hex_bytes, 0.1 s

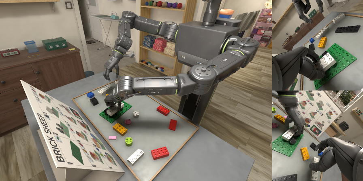R -130 396 673, 0 100 0, -78 0 -63, 40, tips 13 13 104, 20 66 106, 5 65 105, -9 34 56, -18 33 50. L -103 483 517, 0 100 0, 78 0 -63, 30, tips 13 -17 105, 20 -60 105, 6 -60 105, -8 -34 48, -18 -33 43. Base. Camera 535, 1 59 81, 100 -1 0

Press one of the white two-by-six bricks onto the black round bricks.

8008008008008008008138008008008008008008008008008008008008008008008027FF7CE8008008009088008137FF8007EC8008007E67FF800800800800800800800800800
